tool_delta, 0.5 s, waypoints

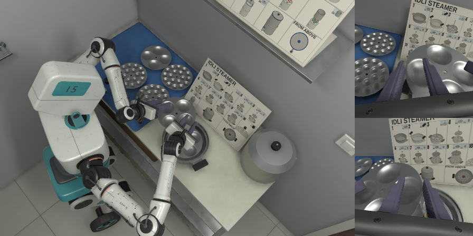R 140 1304 673, 35 54 77, 75 33 -57, 39. L 19 1307 764, 63 54 56, 77 -32 -55, 39. Base. Camera 2394, 5 88 46, 100 -6 0

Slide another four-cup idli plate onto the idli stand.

R497492501503499500499 L499506499497499499499 B500500470
